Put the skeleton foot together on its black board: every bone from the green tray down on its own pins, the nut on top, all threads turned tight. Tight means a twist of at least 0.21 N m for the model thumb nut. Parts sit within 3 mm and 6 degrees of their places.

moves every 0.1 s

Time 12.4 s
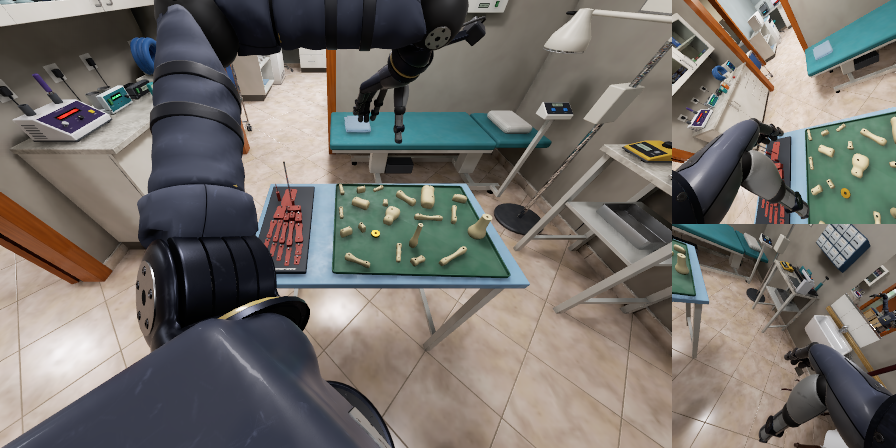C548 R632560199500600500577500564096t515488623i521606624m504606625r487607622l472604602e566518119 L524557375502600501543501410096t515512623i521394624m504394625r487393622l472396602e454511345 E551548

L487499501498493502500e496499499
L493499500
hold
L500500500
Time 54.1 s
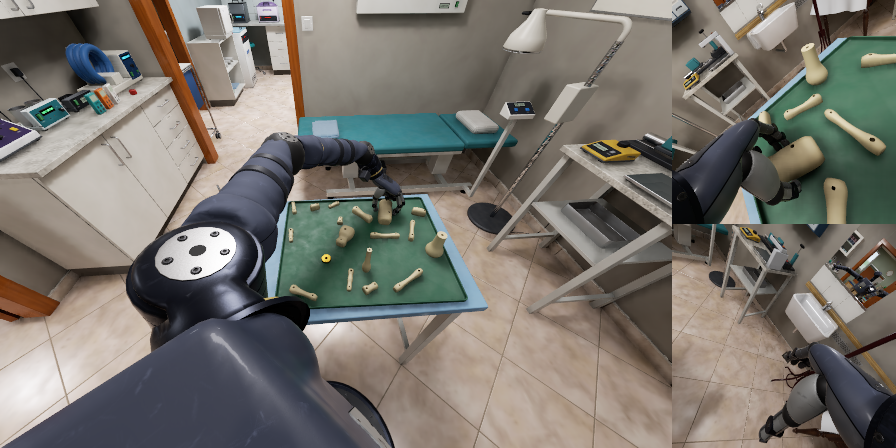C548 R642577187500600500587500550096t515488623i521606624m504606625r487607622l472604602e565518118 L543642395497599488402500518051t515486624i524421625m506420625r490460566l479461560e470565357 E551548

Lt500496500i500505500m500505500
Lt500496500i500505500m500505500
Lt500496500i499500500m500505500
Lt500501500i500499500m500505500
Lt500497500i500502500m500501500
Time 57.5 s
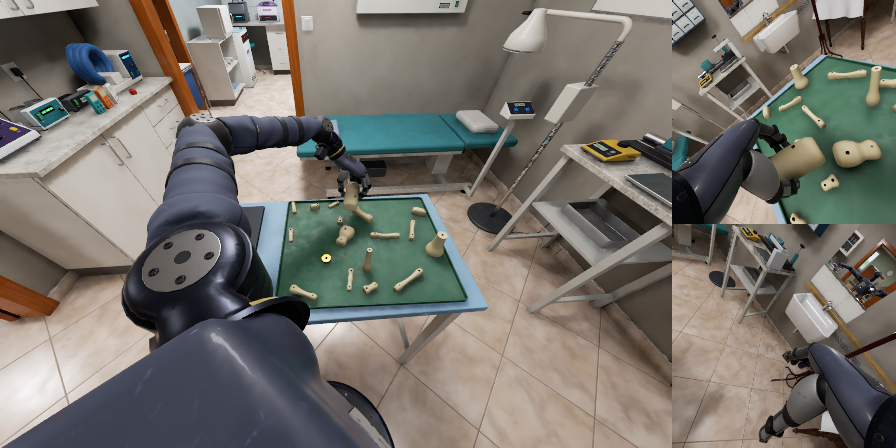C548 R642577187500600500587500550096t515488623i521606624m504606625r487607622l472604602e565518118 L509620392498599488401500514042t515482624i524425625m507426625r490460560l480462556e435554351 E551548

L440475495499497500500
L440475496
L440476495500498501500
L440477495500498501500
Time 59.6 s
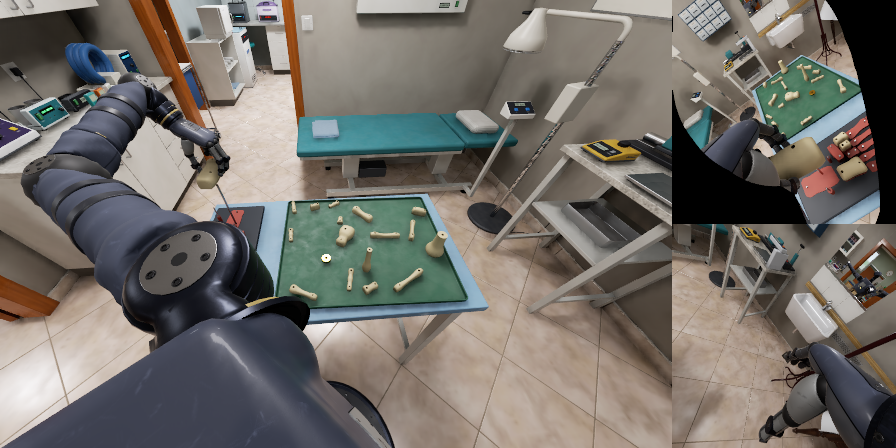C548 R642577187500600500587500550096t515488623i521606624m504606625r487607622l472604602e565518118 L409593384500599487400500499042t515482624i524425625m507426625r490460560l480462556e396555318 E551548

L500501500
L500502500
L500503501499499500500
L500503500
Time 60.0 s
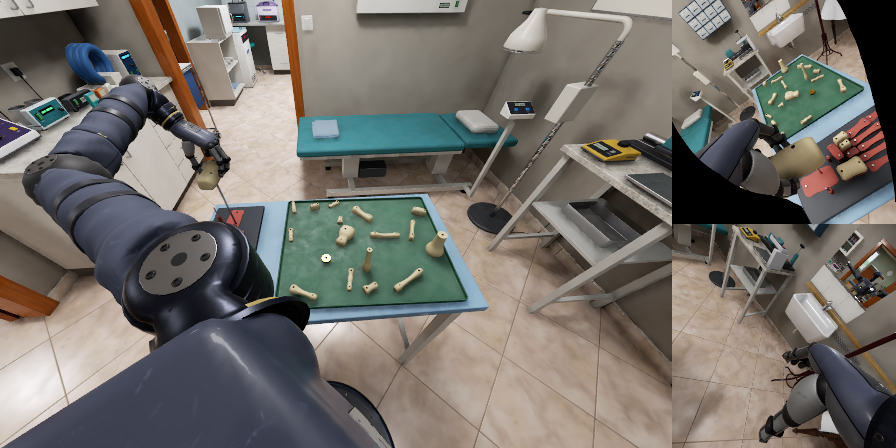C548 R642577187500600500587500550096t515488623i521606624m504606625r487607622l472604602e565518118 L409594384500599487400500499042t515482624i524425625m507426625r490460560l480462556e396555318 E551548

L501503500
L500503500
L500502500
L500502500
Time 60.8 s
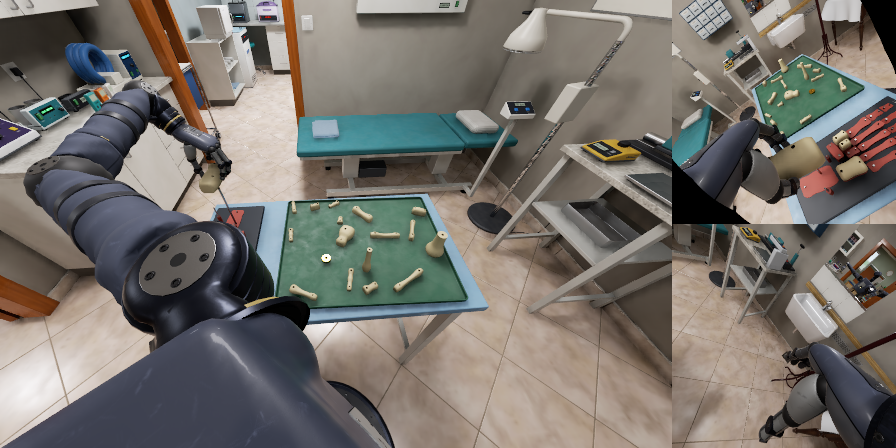C548 R642577187500600500587500550096t515488623i521606624m504606625r487607622l472604602e565518118 L409597384501599486400501499042t515482624i524425625m507426625r490460560l480462556e396556318 E551548

hold
hold
L501502499
L501505499
L500505500
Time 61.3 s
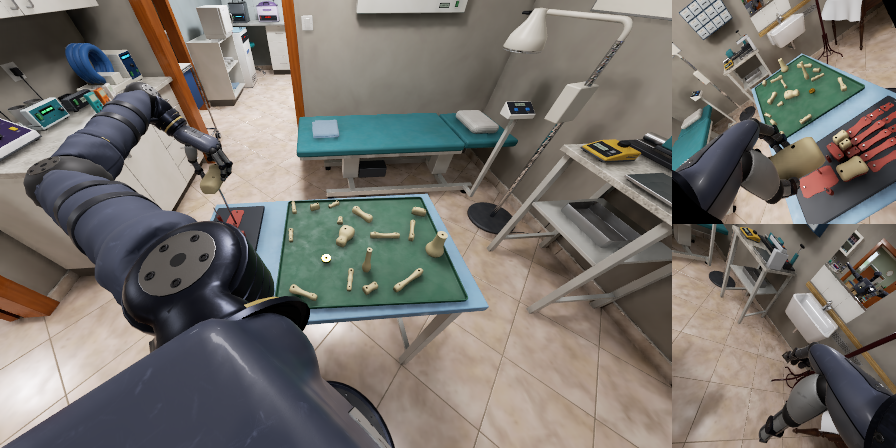C548 R642577187500600500587500550096t515488623i521606624m504606625r487607622l472604602e565518118 L409598384501599486400501499042t515482624i524425625m507426625r490460560l480462556e396556318 E551548

L500504500
L501504500
L500503500
L500502500
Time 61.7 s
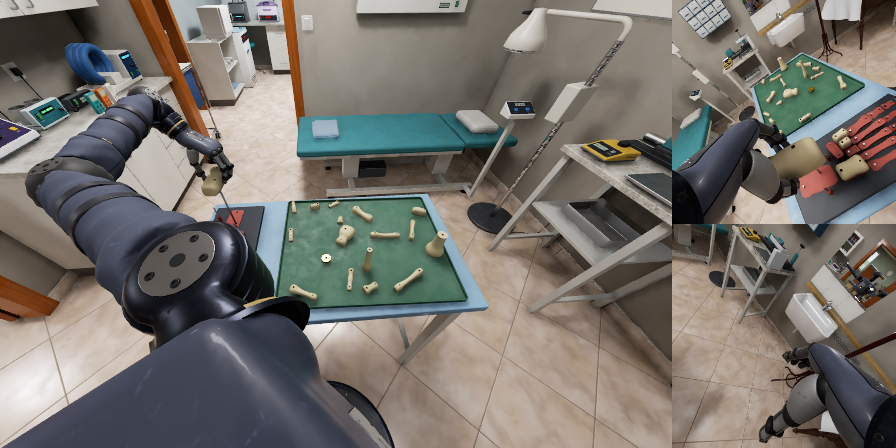C548 R642577187500600500587500550096t515488623i521606624m504606625r487607622l472604602e565518118 L409600384501599486400501499042t515482624i524425625m507426625r490460560l480462556e396556318 E551548

hold
hold
hold
L500504499
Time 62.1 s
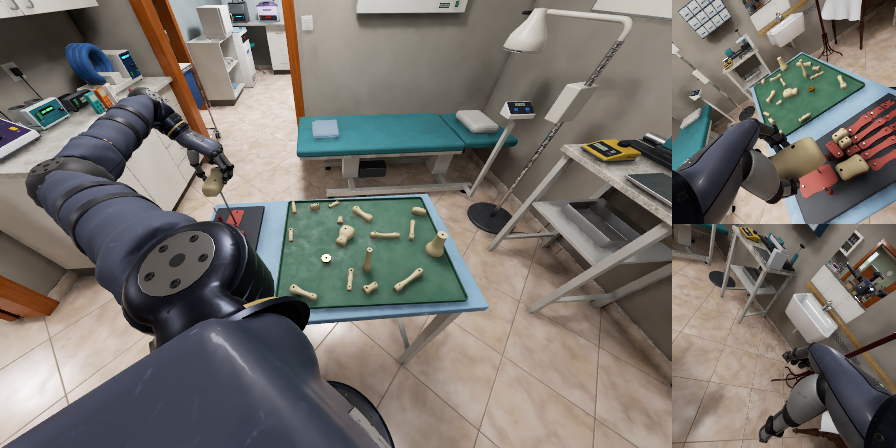C548 R642577187500600500587500550096t515488623i521606624m504606625r487607622l472604602e565518118 L410600384501599486400501499042t515482624i524425625m507426625r490460560l480462556e396557318 E551548

L500509499
L500513500
L500515500
L500517500
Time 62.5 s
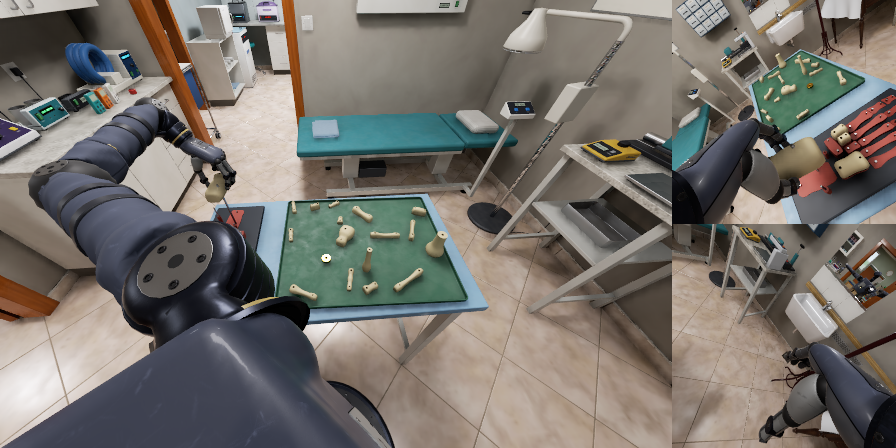C548 R642577187500600500587500550096t515488623i521606624m504606625r487607622l472604602e565518118 L410606384501599486400501499042t515482624i524425625m507426625r490460560l480462556e396558317 E551548

L500518500
L500519500
L500521500
L500522500
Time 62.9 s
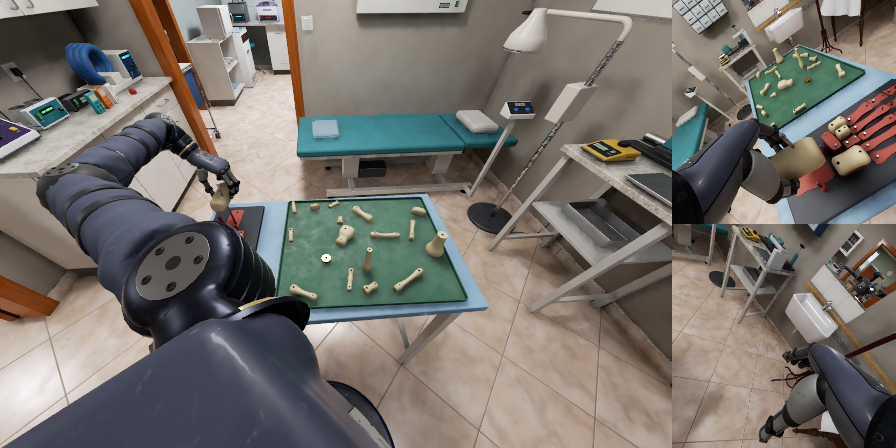C548 R642577187500600500587500550096t515488623i521606624m504606625r487607622l472604602e565518118 L409616384501599486400501499042t515482624i524425625m507426625r490460560l480462556e397559318 E551548

L500522500
L500521500
L500521500
L500521500
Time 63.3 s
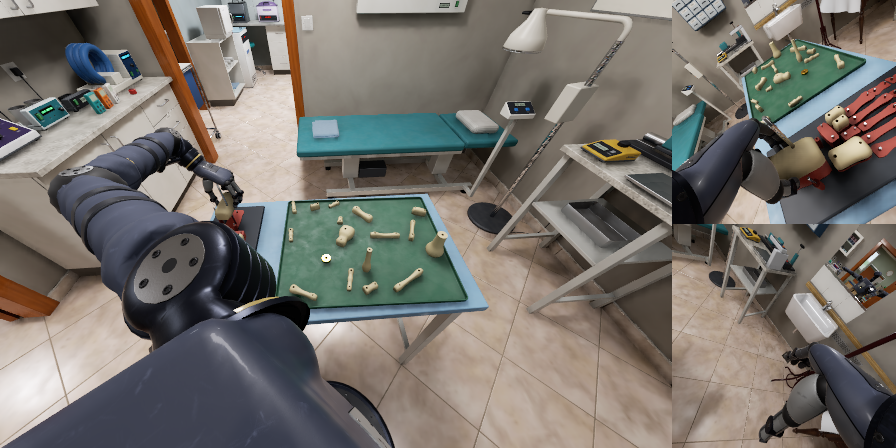C548 R642577187500600500587500550096t515488623i521606624m504606625r487607622l472604602e565518118 L409625384501599486400501499042t515482624i524425625m507426625r490460560l480462556e398562319 E551548

L500521500
L500520500
L500517500
L500510500
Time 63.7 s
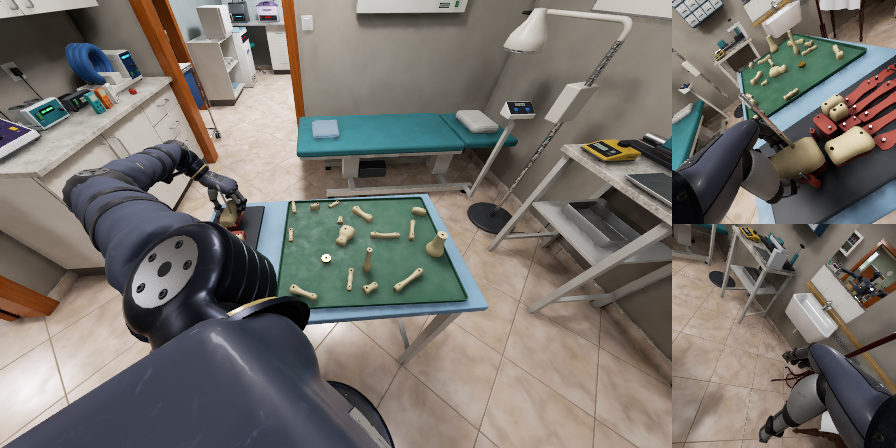C548 R642577187500600500587500550096t515488623i521606624m504606625r487607622l472604602e565518118 L409634384501599486400501499042t515482624i524425625m507426625r490460560l480462556e400564321 E551548

hold
hold
hold
hold
L500501499500500501500
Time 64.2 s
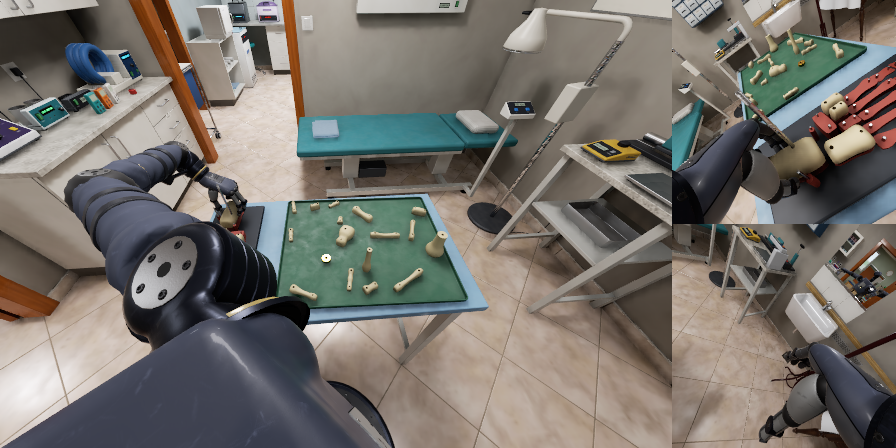C548 R642577187500600500587500550096t515488623i521606624m504606625r487607622l472604602e565518118 L409634384501599486400501499042t515482624i524425625m507426625r490460560l480462556e400564322 E551548

L501503499
L501503499500500501500
L500503500
L499504500
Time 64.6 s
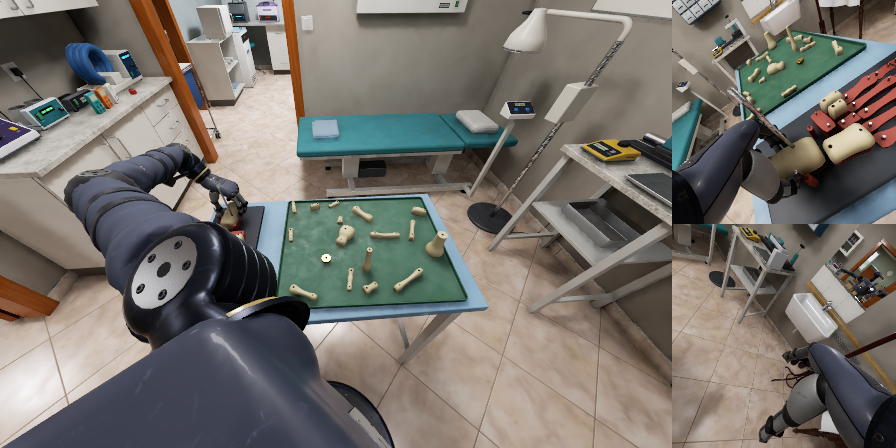C548 R642577187500600500587500550096t515488623i521606624m504606625r487607622l472604602e565518118 L409636384500599486400499499042t515482624i524425625m507426625r490460560l480462556e400564321 E551548

L500504500
hold
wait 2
L500500500t501491499i499505499m500504499l500501501
L500501500t499500500i500501500m500501500l500500501
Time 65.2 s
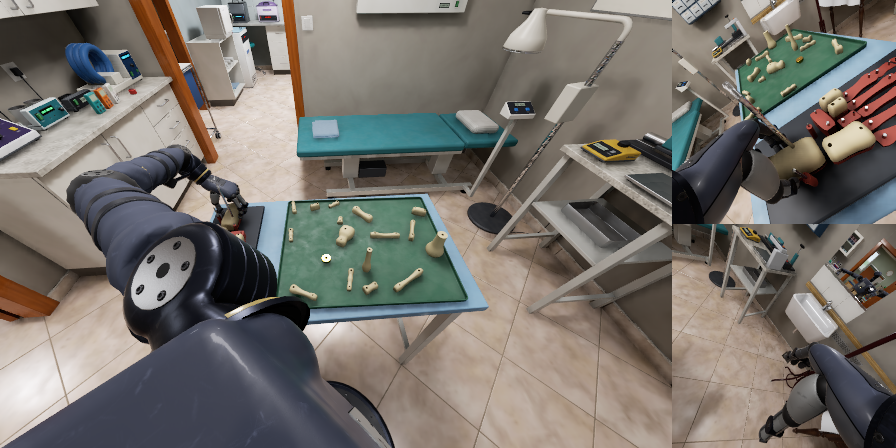C548 R642577187500600500587500550096t515488623i521606624m504606625r487607622l472604602e565518118 L409637384500599486400499499042t515483624i524425625m507426625r490460560l480462556e400565322 E551548

L500501500t500501500i500498500m500499500l500499500
Lt500502500i500497500m500497500l500499500
Lt500503500i500496500m500496500
L500498500t500504500i500496500m500496500l501500500
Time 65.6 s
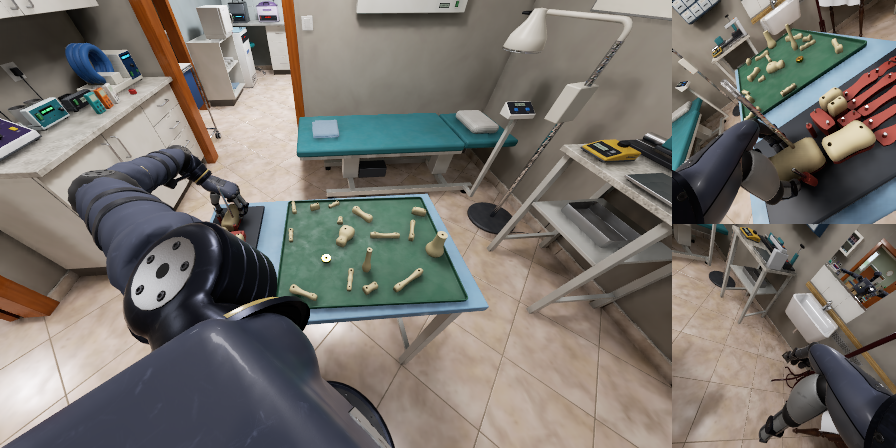C548 R642577187500600500587500550096t515488623i521606624m504606625r487607622l472604602e565518118 L409637384500599486400499499048t515486624i524422625m507423625r490460560l479462557e400565322 E551548

L500494500t500502500m500496500r500500501l501500500
L500490500r500500502l500500502
L500487499r500501503
L500486500r500501503
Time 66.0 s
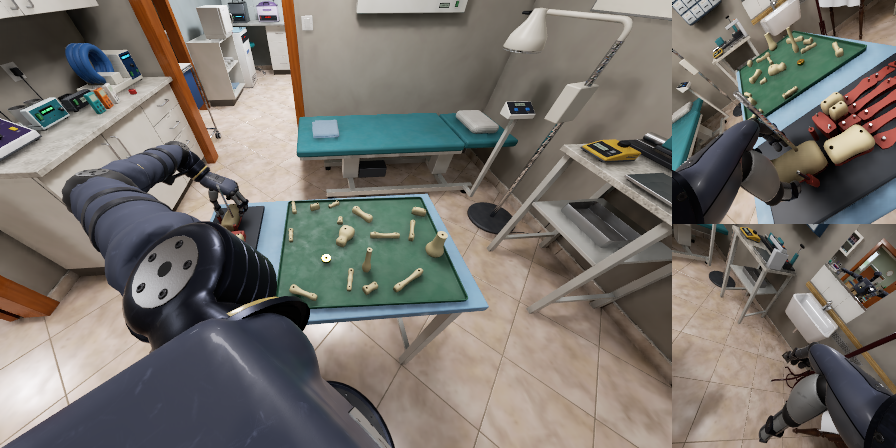C548 R642577187500600500587500550096t515488623i521606624m504606625r487607622l472604602e565518118 L409633384500599487400499499053t515488624i524420625m507419625r490460562l479462558e399564321 E551548

L503483501500501500500r500500502l500499501
L508481504499502500500r500500502
L518484509499504500500r500500502l500499501
L530489515498507500500r500500502
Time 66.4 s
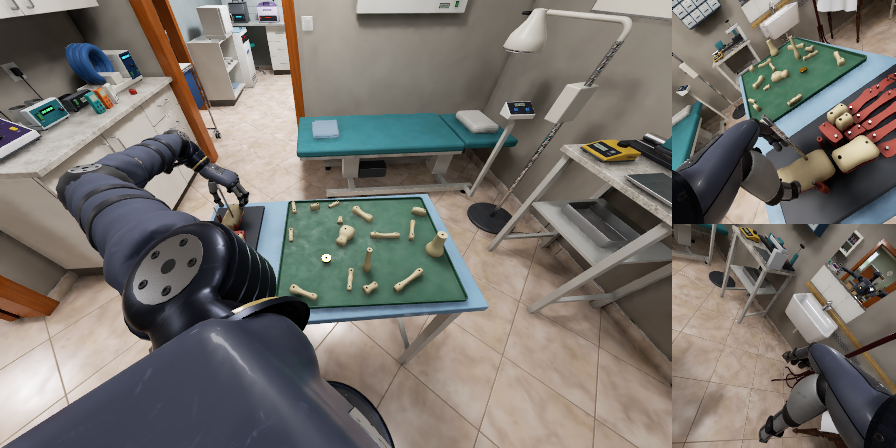C548 R642577187500600500587500550096t515488623i521606624m504606625r487607622l472604602e565518119 L413626386499599486400499502053t515488624i524420625m507419625r490461564l478461559e400562322 E551548

L542495522497509500500
L549499525497511500500r500499501
L553499527498512501500
L554499526498512501500
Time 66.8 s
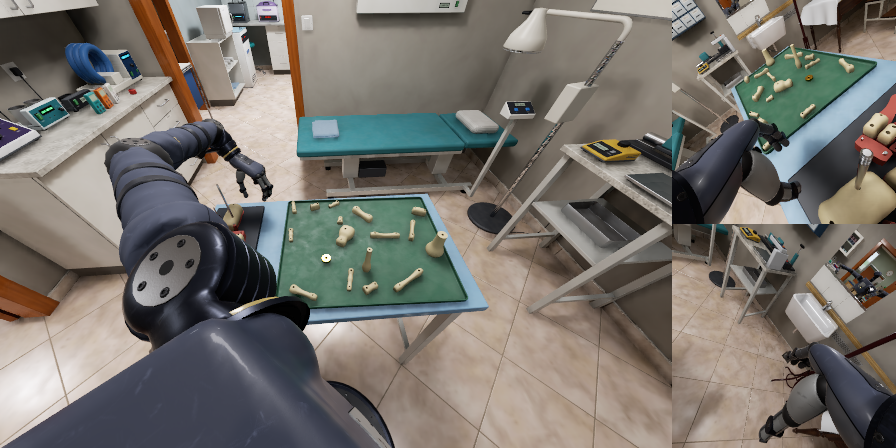C548 R642577187500600500587500550096t515488623i521606624m504606625r487607622l472604602e565518118 L433625396496598482402499517053t515488624i524420625m507419625r490460566l478461560e414557338 E551548

Re500500499 L556500522497513501500e556494539
L559501516497513501500e554505531
L562505506496514501500e546511521
L562505498496515501500e538507514
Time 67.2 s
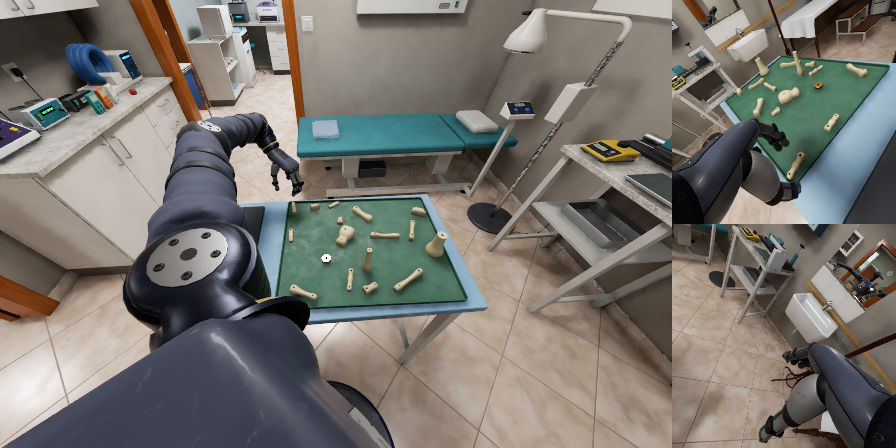C548 R642577187500600500587500550096t515488623i521606624m504606625r487607622l472604602e565518118 L458626403491597479407499536053t515488624i524420625m507419625r490460566l478461560e436557351 E551548

Re500499501 L557504487497515501500
L555503478497514501500
L551504469497513501500
L548505463498513501500
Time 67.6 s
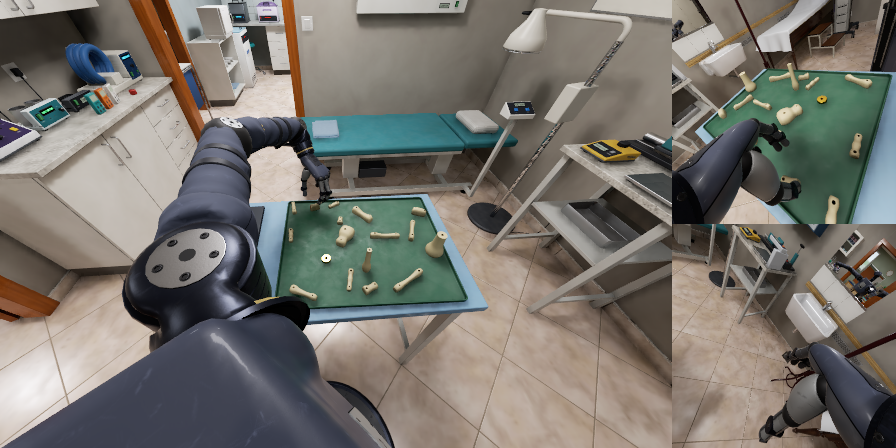C548 R642577187500600500587500550096t515488623i521606624m504606625r487607622l472604602e565518118 L478627396485596476415500553053t515488624i524420625m507419625r490460566l478461560e444556354 E551548

L545505461498512501500
L543505460497512502500
L541505460497511502500
L538506464498510501500e518499505
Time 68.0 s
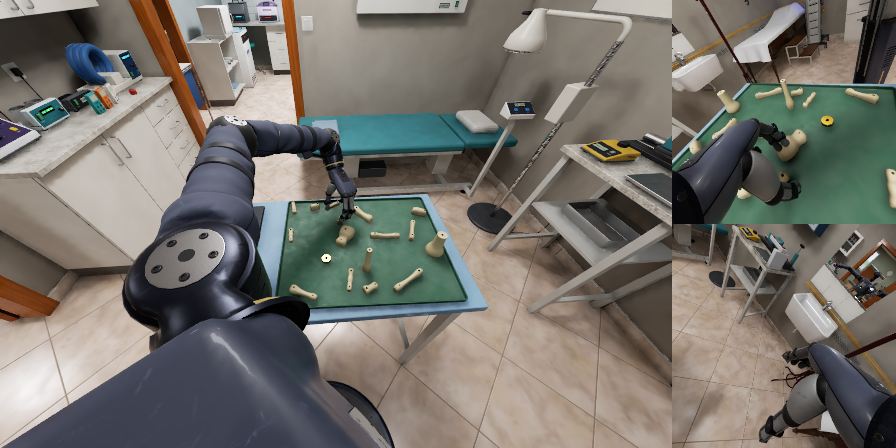C548 R642577187500600500587500550096t515488623i521606624m504606625r487607622l472604602e565518118 L500630377477594477428500570053t515488624i524420625m507419625r490460566l478461560e447556355 E551548

L526511475499507500500
L514514486499504500500
L505511495
hold
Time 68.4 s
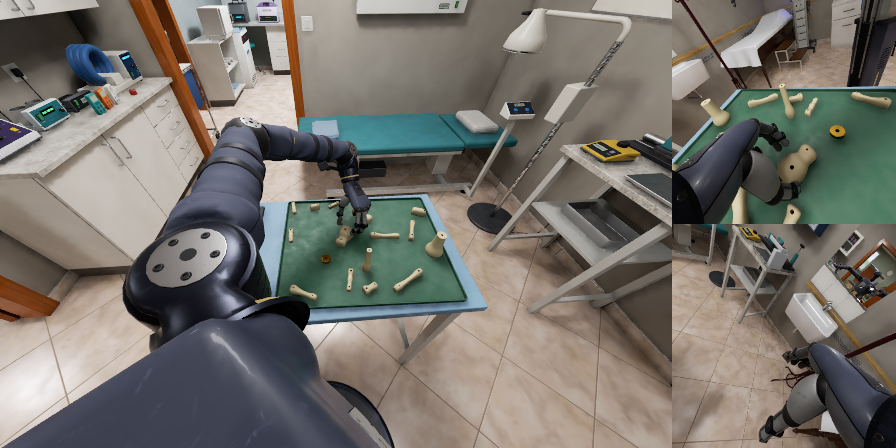C548 R642578187500600500587500550096t515488623i521606624m504606625r487607622l472604602e565518118 L508635370474594477434500575053t515488624i524420625m507419625r490460566l478461560e452557356 E551548

hold
hold
L500505499t500504500i500496500m500496500
L500511500
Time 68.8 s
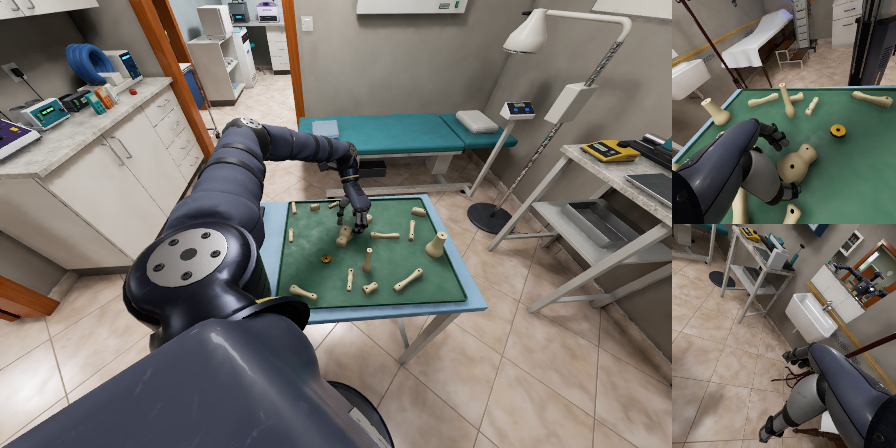C548 R642578187500600500587500550096t515488623i521606624m504606625r487607622l472604602e565518119 L508635370475594477433500575054t515488624i524419625m507419625r490460566l478461560e453558356 E551548

L500514500
L500512500
L500510500
L500508500
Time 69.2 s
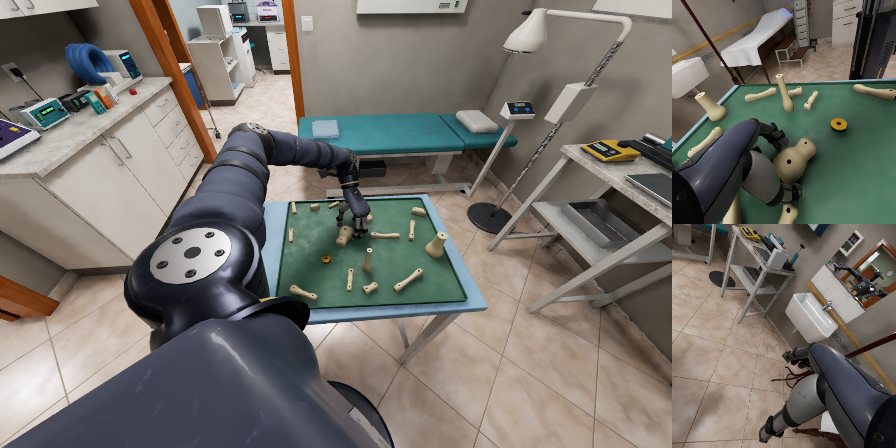C548 R642578187500600500587500550096t515488623i521606624m504606625r487607622l472604602e565518118 L508641370475594477433500575061t515491624i524416625m507415625r490460566l478461560e455560356 E551548

L500505500
L500502500
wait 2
Lt500495500i500504500m499504500
Lt500494500i500505500m499505500
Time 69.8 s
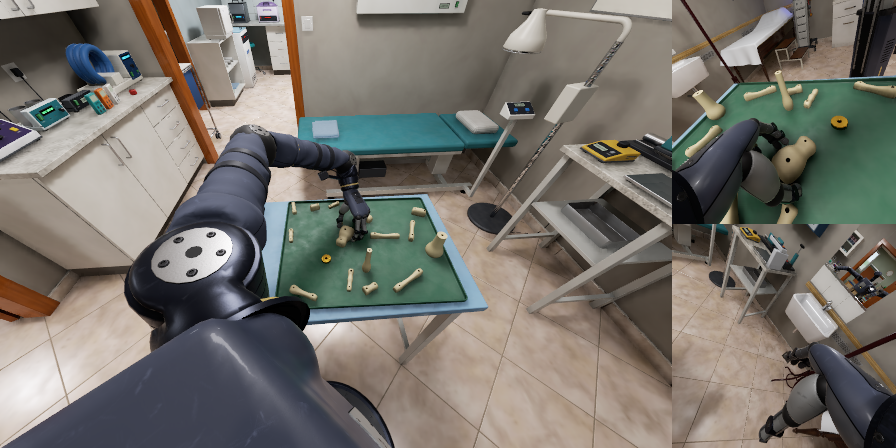C548 R642578187500600500587500550096t515488623i521606624m504606625r487607622l472604602e565518118 L508642370475594477433500575060t515491624i524416625m507416625r490460566l478461560e455561357 E551548

Li500505500m500505500
Lt500496500i500505500m500505500
Lt500496500i500505500m500505500
Li500501500m500505500
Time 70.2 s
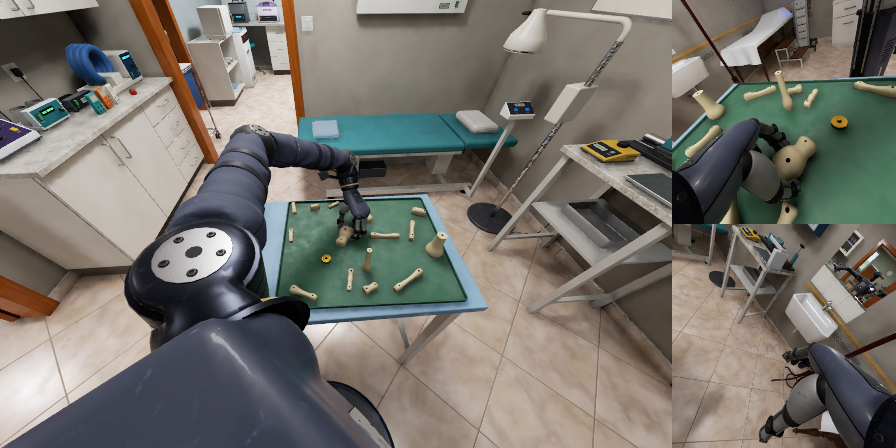C548 R642578187500600500587500550096t515488623i521606624m504606625r487607622l472604602e565518118 L508642370475594477433500575049t515486624i524421625m506422625r490460566l478461560e455561357 E551548

Lt500501500i500499500m500505500
Lt501496500i500503500m500501500
Lt501489498i499506499m500504498r500500498l501500498
Lt501481497i499509499m500506498r500500497
Li499509499m500508498l501500497
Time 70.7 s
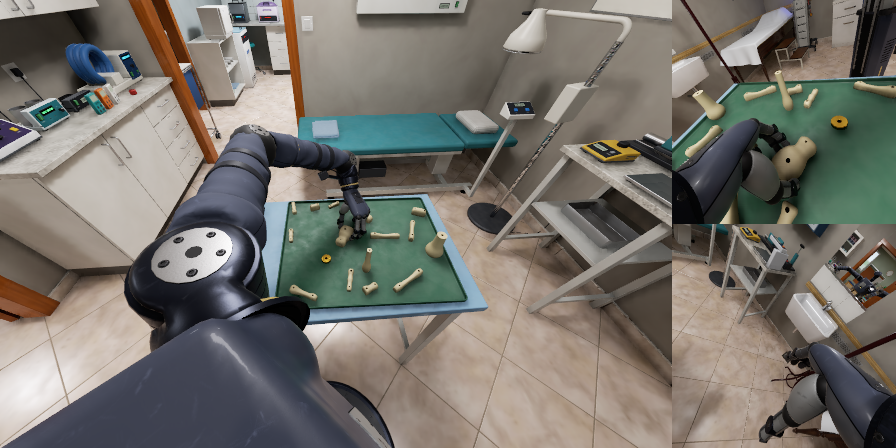C548 R642578187500600500587500550096t515488623i521606624m504606625r487607622l472604602e565518118 L508642370475594477433500575046t515484624i524423625m506424625r490460564l479461558e455561356 E551548

Lt501482497i499510499m500509498r500500497
Lr500500497l501500497
Lr500500497
Lt502482497r500500497l500500498
Ll501501501
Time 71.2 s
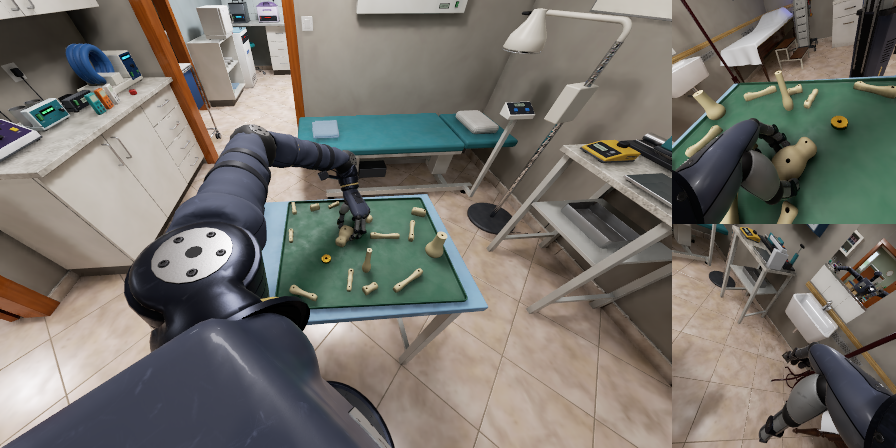C548 R642578187500600500587500550096t515488623i521606624m504606625r487607622l472604602e565518118 L508642370475594477433500575045t514484624i524423626m506425625r491460560l479461554e455561357 E551548

hold
hold
Ll501501502
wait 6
L500495500
L500489500
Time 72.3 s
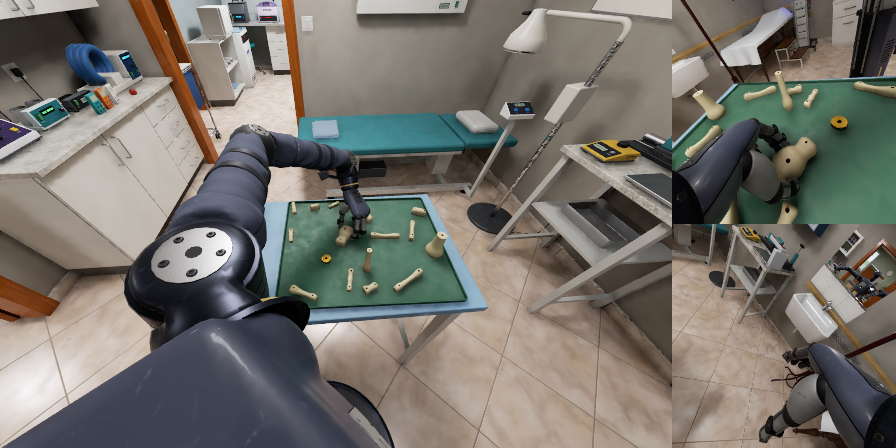C548 R642578187500600500587500550096t515488623i521606624m504606625r487607622l472604602e565518118 L508642370475594477433500575045t514484624i524423626m506425625r491460559l480462557e455561356 E551548

L499486500
L497485500500499500500
L491484501500498500500
L484484501499496500500
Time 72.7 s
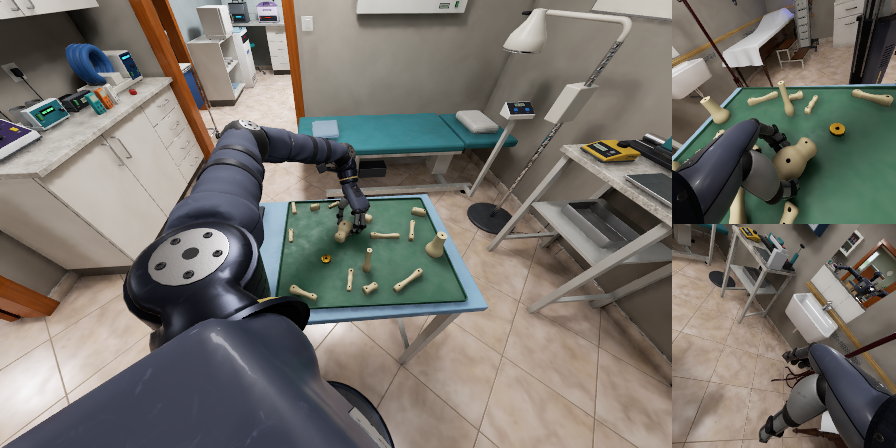C548 R642578187500600500587500550096t515488623i521606624m504606625r487607622l472604602e565518118 L506635370475594477432500574045t514484624i524423626m506425625r491460559l480462557e450558356 E551548

L475482503499494500500
L467479504500492500500
L458474505500490500500
L451470505499488500500
